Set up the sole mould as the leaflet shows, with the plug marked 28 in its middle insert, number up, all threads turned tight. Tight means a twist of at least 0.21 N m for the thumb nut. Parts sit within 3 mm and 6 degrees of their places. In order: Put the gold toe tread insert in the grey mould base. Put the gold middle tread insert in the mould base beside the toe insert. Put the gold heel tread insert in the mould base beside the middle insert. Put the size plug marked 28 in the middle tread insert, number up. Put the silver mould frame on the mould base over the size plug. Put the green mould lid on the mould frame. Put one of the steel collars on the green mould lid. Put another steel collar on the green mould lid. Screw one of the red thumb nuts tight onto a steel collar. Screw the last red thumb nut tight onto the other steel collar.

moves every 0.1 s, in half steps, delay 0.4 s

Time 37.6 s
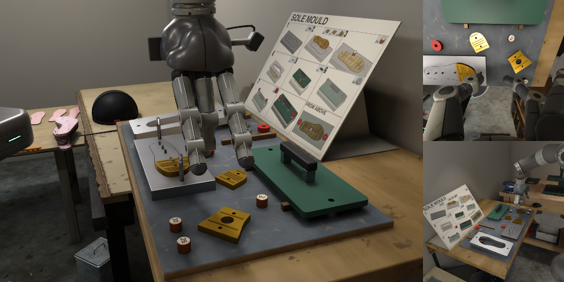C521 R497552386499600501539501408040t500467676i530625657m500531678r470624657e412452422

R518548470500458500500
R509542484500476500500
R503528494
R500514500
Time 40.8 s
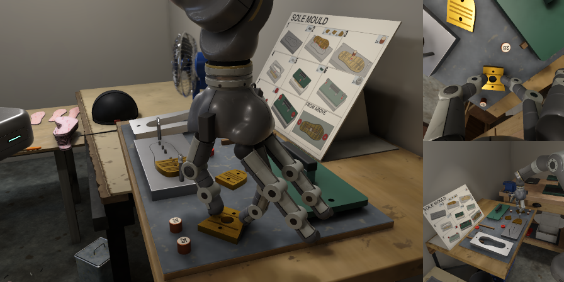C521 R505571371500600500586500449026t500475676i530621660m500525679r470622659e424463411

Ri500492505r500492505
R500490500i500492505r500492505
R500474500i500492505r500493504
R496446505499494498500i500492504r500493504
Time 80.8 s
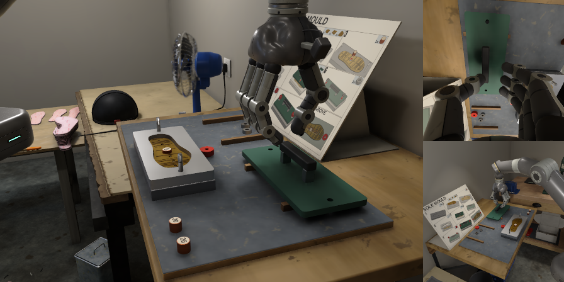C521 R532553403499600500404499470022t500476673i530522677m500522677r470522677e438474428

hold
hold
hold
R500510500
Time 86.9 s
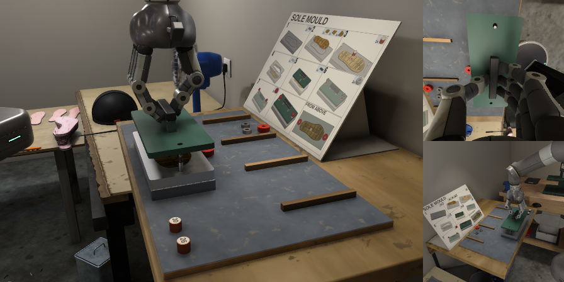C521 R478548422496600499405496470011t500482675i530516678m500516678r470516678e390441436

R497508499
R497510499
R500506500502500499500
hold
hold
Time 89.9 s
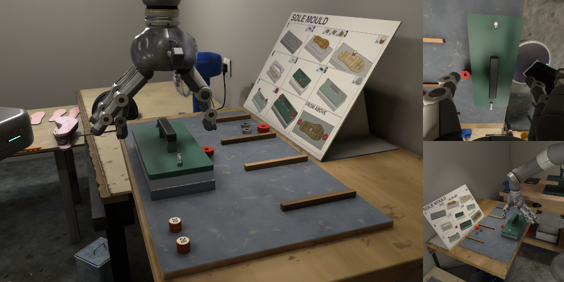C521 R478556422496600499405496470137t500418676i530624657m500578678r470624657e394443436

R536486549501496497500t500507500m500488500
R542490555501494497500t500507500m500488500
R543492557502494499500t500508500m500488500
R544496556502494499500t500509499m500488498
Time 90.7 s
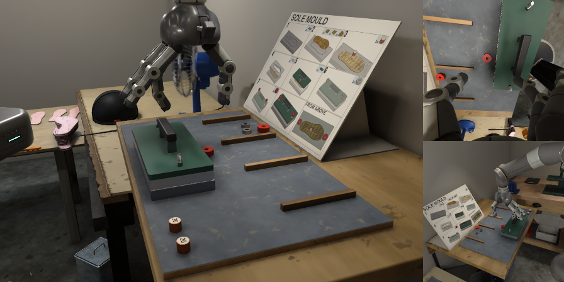C521 R492549441497600500406497465093t500434676i530625657m500550678r470624657e401446442

R543502557501494497500t500510499m500490493
R542506555501494497500t500512492m500490498
R540510551t500512488m500495500
R539514550502496499500t500512484m500495500
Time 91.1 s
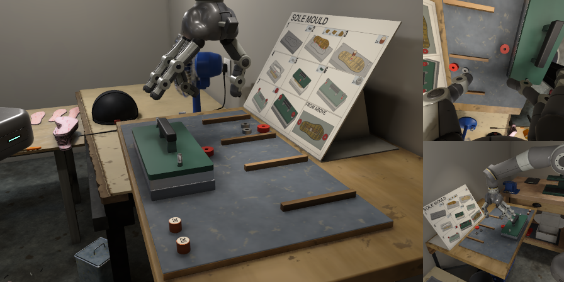C521 R502549453499600500408499461065t500445676i530625657m500533662r470624657e408451447

R534518545502494499500t500512488m500497500
R531522540501494497500t500509493m500497500
R526526534501496497500t500507497
R523530529t500505500
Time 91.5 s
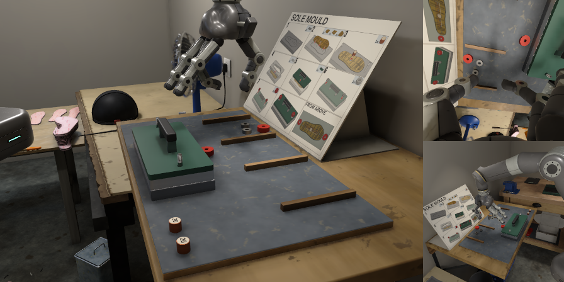C521 R510551465499600500409499458042t500460665i530625657m500526660r470624657e416457452

R520534523502496499500t500505500
R514538517i500500501m500499499
R509540513499498498500t500505499i500496503m500495498r500497503
R505538509t500501500i500500501m500499500r500501500
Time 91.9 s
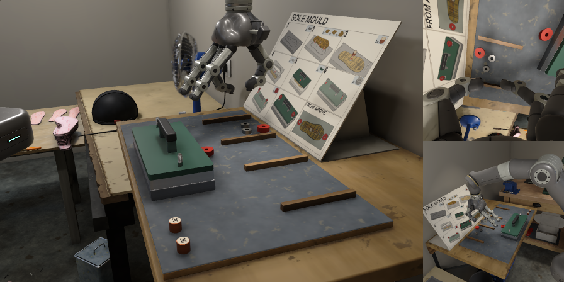C521 R517557473500600500411500455030t500470657i530625657m500523660r470624657e422463456

R502532504t500503499i500497503m500495498r500497503
R500522500t500501500i500502498m500503501r500501499
R500514500
R500508500i500502498r500504497
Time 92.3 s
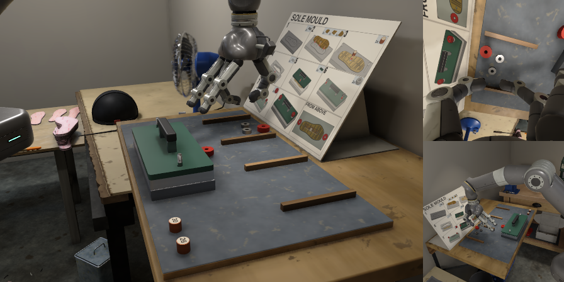C521 R519565476500600500412500453023t500474657i530622659m500520659r470624658e426468459

hold
Rr500502498
R500498500r500501499
hold
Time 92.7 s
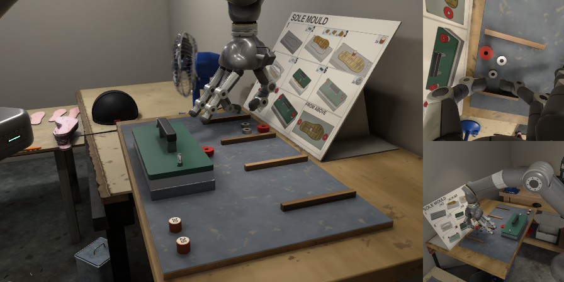C521 R519569476500600500412500453024t500475657i530624657m500522660r470622659e427468459

R500506500
R500516500
R500524500
R500528500
R499526498
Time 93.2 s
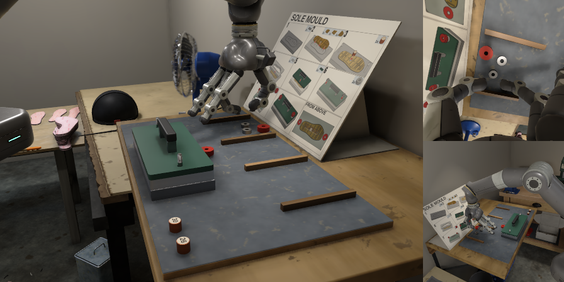C521 R519569476500600500412500453024t500475657i530625657m500523660r470625657e427469459

R499522498
R500514500
R500508500
R500504500
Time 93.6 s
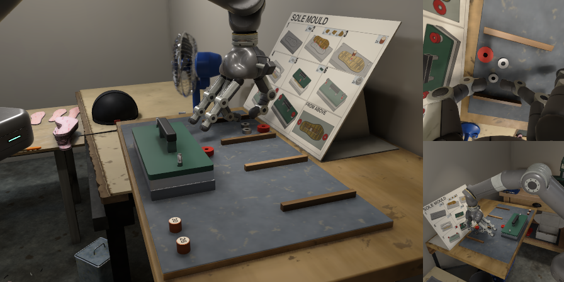C521 R519575476500600500412500453024t500475657i530625657m500523660r470625657e428470460

hold
hold
hold
Rt500505500m500495500
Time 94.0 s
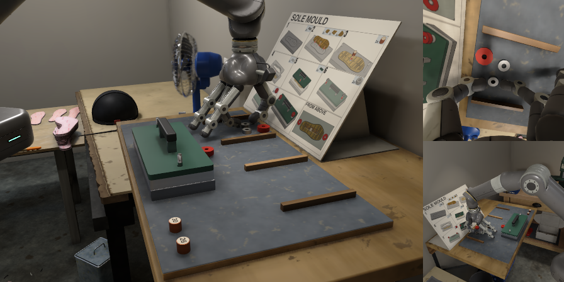C521 R519577476500600500412500453024t500475657i530625657m500523660r470625657e429471460

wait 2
Rt500503500m500495500
Rt500503500m500495500
hold
Rt500501499i500498502m500497498r500498501
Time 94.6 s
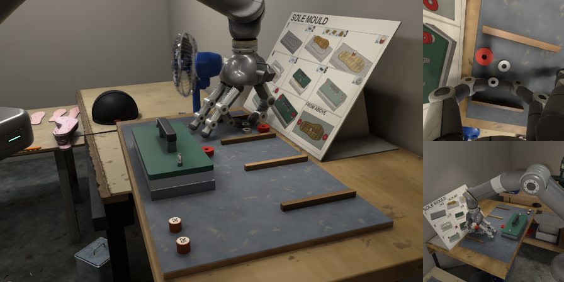C521 R519577476500600500412500453016t500479657i530625657m500518660r470625657e429471460

Ri500495505m500496497r500494505
Rt500503498i500493506m500494497r500493506
Ri500493506m500495498r500495504
Ri500496503r500494505
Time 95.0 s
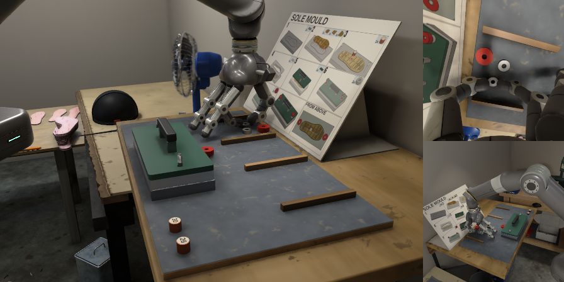C521 R519577476500600500412500453013t500480658i530625657m500517660r470624657e429471460

Rt500504498i500495503m500494498r500493505
Rt500505498i500495503m500493497r500493505
R500492500i500493505r500493504
R499476498t500506497i500493505m500492496r500493505
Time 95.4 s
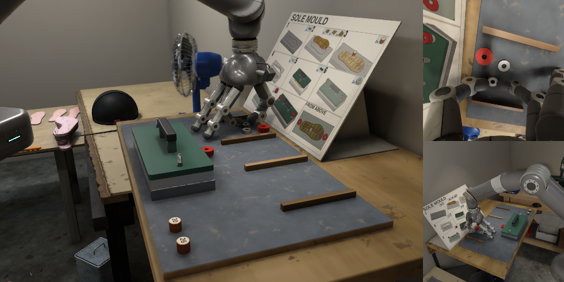C521 R519577476500600500412500453013t500479658i530618663m500516660r470617663e429471460

R494450497500498500500t500506497i500493505m500491496r500493504
R486422492500496500500t500507497i500493504m500490496r500494504
R472414483500494500500t500507496m500489495r500494503
R457422476501494502500t500508496i500495503m500488494r500494503
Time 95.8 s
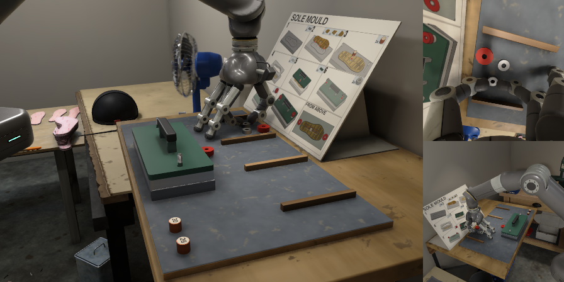C521 R519575476500600500412500453013t500480658i530611668m500516660r470609668e428470460

R442438466501494502500t500509495i500494503m500487493r500494503
R428454457500494500500i500493503r500495503
R415470449500492500500
R402484442499492503500i500496502r500496502
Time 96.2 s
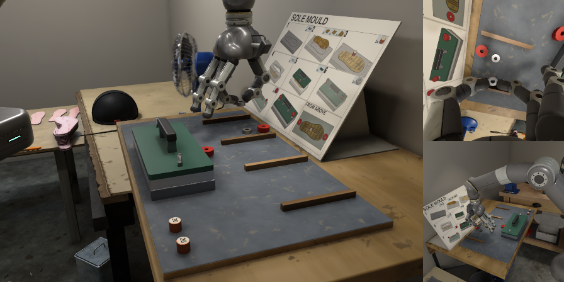C521 R513558473500600500413500450012t500480658i530604672m500516660r470602673e420461456

R395496437499492503500
R392504436499490503500
R401512440499492503500
R417522450498494501500
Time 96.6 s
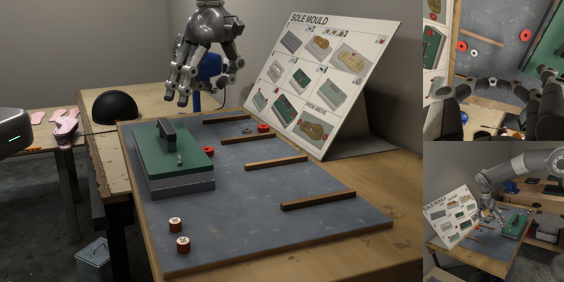C521 R495551462501600501416501445012t500480658i530597675m500516660r470597675e403448448

R442528466
R471528484
R493520495499500503500
R499510498
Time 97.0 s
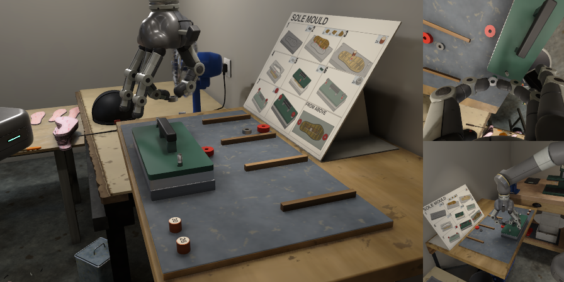C521 R474554449501600501420501440012t500480658i530596676m500516660r470595676e385440439

hold
hold
hold
hold
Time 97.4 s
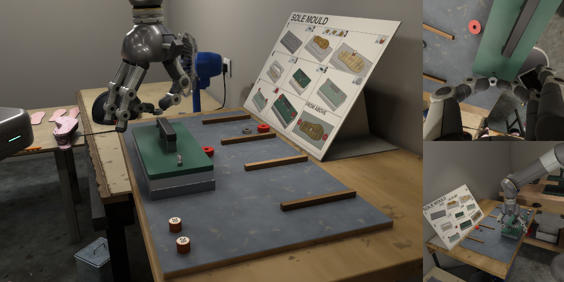C521 R470558447500600500420500440012t500480658i530595676m500516660r470595676e384440438

R500506500
R500512500
R500512500
R500510500
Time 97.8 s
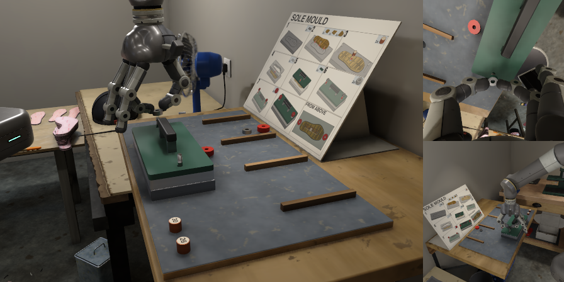C521 R470558447500600500420500440012t500480658i530595676m500516660r470595676e385440438

hold
hold
hold
R499510498
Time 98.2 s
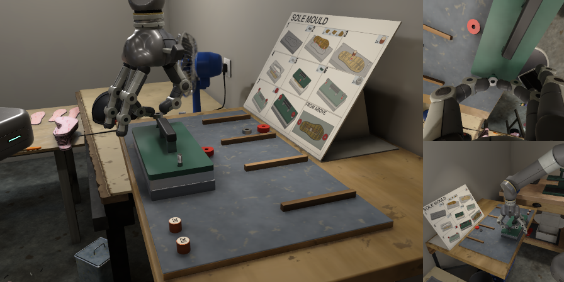C521 R470560447500600500420500440012t500480658i530595676m500516660r470595676e386440439

R499518498
R500520500
R500514500
R500508500
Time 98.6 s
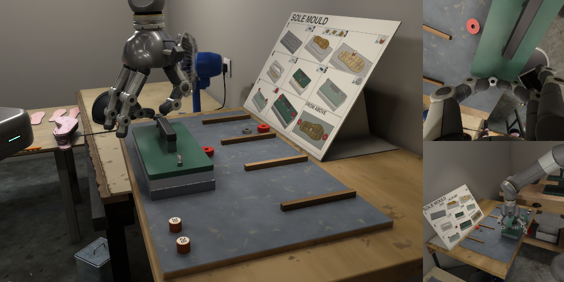C521 R470561447500600500420500440012t500480658i530595676m500516660r470595676e386440439

R500504500
R500502500
hold
hold
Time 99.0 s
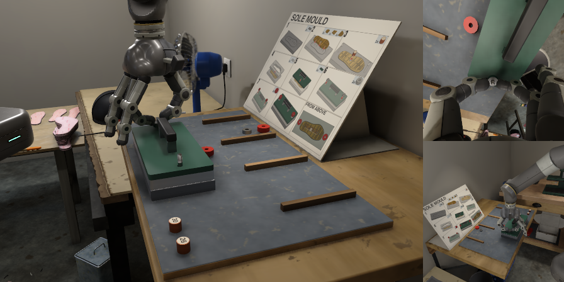C521 R470565447500600500420500440012t500480658i530595676m500516660r470595676e388441439

Rt500505498m500493497
R500500500t500499500m500499500
R500498500t500498500m500501500
Rt500497500m500503500
R500498500t500496500m500505500
Ri500513493m500506500r500513493
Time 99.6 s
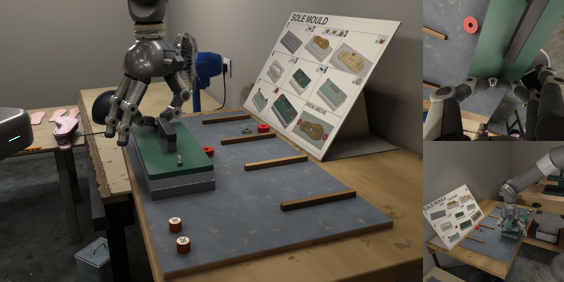C521 R470565447500600500420500440012t500480658i530595676m500516660r470595676e388441440

Ri500517491r500517491
Ri500517490r500517490
R500496500i500516489r500516489
R503482501i500513490r500513490
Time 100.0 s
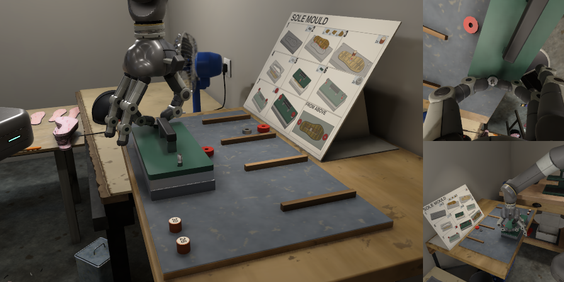C521 R470565447500600500420500440019t500477658i530596676m500519660r470595676e388441439

R511466503500498500500i500510492r500511492
R536454512500492500500i500506495r500506495
R565454526500488500500
R594468537500482500500
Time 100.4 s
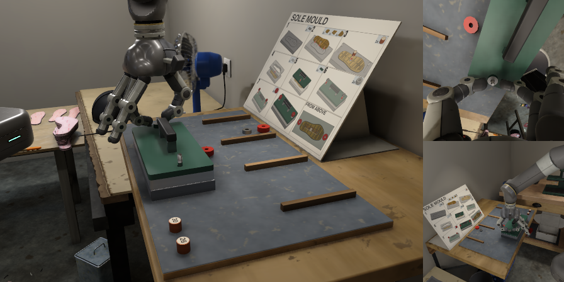C521 R470564447500600500420500440023t500476658i530616664m500522660r470616664e387441439

R613482543500478500500r500502498
R620496544500476500500
R618508545500476500500
R607524541502478499500
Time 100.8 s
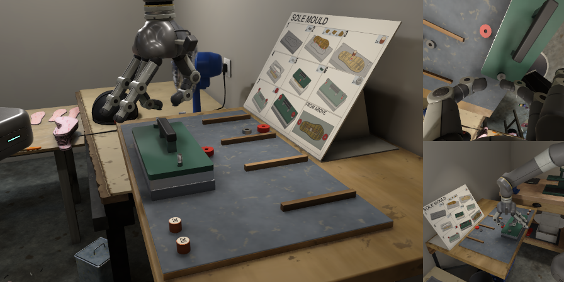C521 R480554451500600500425500434024t500475658i530625657m500522660r470623659e394443442

R593538536501480497500
R566554525501484497500
R543562515501488497500
R522552506
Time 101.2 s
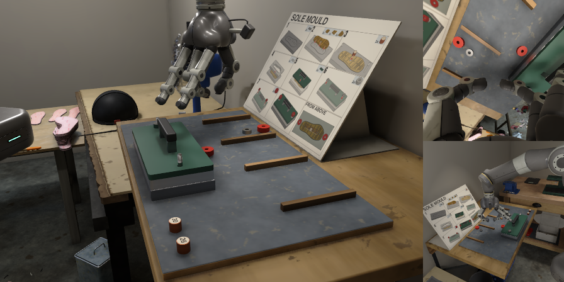C521 R506554461499600500438499422024t500475658i530625657m500522660r470623659e416456450

R506536503
R498516501
hold
R499500498
